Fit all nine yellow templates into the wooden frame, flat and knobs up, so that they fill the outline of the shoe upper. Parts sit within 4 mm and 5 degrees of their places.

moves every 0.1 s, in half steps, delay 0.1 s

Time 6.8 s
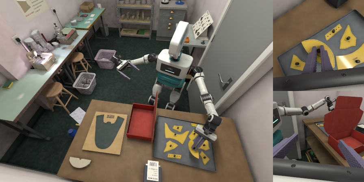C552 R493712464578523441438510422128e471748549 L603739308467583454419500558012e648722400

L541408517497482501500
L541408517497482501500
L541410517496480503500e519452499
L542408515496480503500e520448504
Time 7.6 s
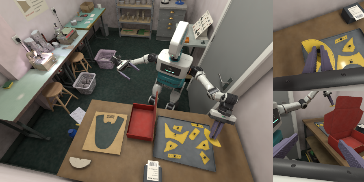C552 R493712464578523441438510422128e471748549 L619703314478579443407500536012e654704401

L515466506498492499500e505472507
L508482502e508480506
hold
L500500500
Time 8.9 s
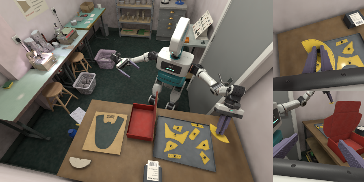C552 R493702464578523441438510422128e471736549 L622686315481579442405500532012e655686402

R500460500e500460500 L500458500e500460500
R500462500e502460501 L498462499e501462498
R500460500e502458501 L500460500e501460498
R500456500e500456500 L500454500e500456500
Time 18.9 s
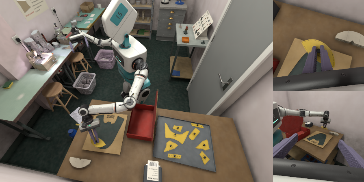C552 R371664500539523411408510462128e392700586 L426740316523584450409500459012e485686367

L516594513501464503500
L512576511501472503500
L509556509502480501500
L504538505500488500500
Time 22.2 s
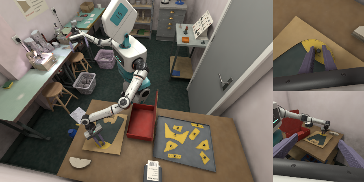C552 R371664500539523411408510462128e393700586 L429765319533584458421500438024e476695374

L500462500500500500505
L504448502502500501500
L507440504502502501500
L512422504502506501500
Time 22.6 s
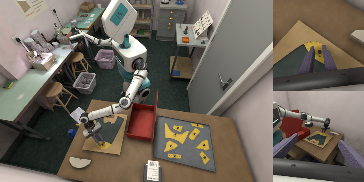C552 R371664500539523411408510462128e393700586 L430754319532585458421500439029e479691370

L513408505500508500500
L516400504500512500500e536452474
L519402503501518498500e538448475
L522402501501522498500e544446478
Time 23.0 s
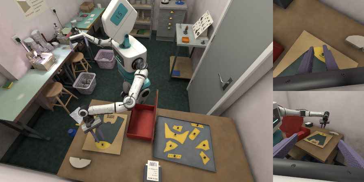C552 R371664500540523411408510462128e392700586 L433732320527585454415499448029e488681365

L522404501501522498500e548446482
L524404502499522497500e546442486
L527404501499522497500e547448489
L530404500498520499500e544448494
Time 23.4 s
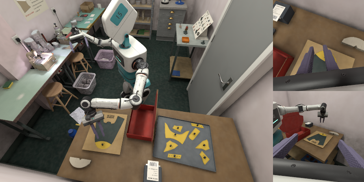C552 R371664500539523411408510462128e393700586 L439711320520584449407500464029e499669361

L530404500498518499500e542442498
L531404501501512498500e535434503
L532406499501506498500e530434507
L533406497500504500500e528436511
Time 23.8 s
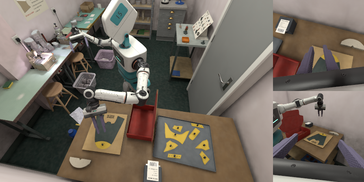C552 R371664500539523411408510462128e393700586 L445689320515583447404500473029e507655361

L533408497e526438514
L533418497e521444516
L528432499e517452516
L519450499e511464513
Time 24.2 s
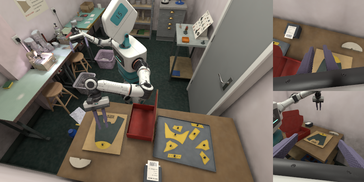C552 R371664500539523411408510462128e393700586 L453671320514584447403500475029e512643365

L514464499500500500500e509476509
L507482499e503484506
hold
hold
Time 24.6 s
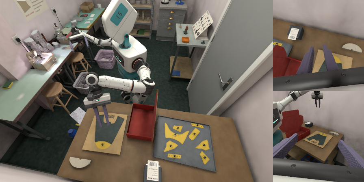C552 R371664500539523411408510462128e393700586 L454667319514584447403500475029e513639366

L500500500
hold
B500500508
B500500521
R501500498 B500500535
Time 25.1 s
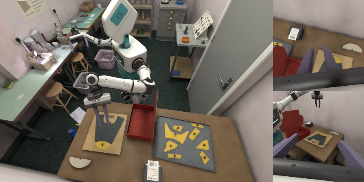C552 R370664499540523411408510461128e392700585 L456666319514584447404500474029e515639366

R502500496 L504502497 B500500547
B500500558
R501500498 L503500499 B500500566
B500500570
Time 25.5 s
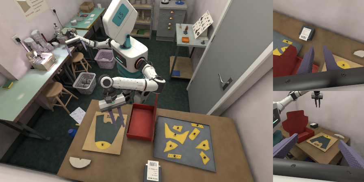C552 R372664479554523419416510446128e376700564 L486667316523584450409500458029e539640373

B500500571
B500500570
B500500565
B500500556
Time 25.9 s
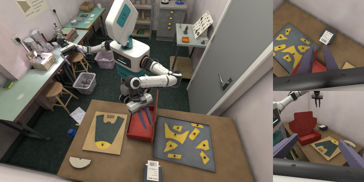C552 R378664454571523433430510429128e364700539 L525667319533584456420500440029e564640387

B500500545
B500500533
R497500501 B500500519
L497500501
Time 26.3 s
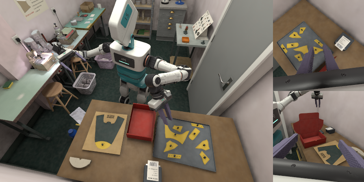C552 R384664441578523442439510422128e361700526 L546667325538584460428499431029e574640395

R498500504 L496498500
hold
R500500500
hold
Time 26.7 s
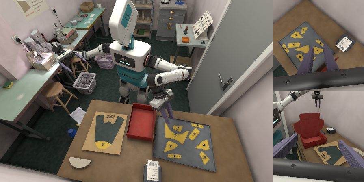C552 R384664441579523443439510421128e361700526 L547666325538584461429500430029e575639395

hold
hold
L515518497500508500500e523506512
L532540495500518500500e549522524
